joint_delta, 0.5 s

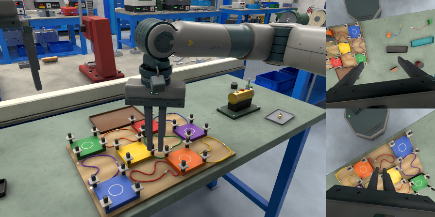R joints 83 31 -83 114 -94 95 -59, 533 -103 71, 0 0 -100, 62 79 0, 15. L joints 89 27 -64 83 86 -115 55, 671 179 231, 0 0 -100, 0 100 0, 128. Torso joints 636. Camera 137 150 415, 73 -51 -46, -56 -83 2

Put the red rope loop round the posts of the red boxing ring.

R458503462491443459490500 L501500500500501499500500 T499
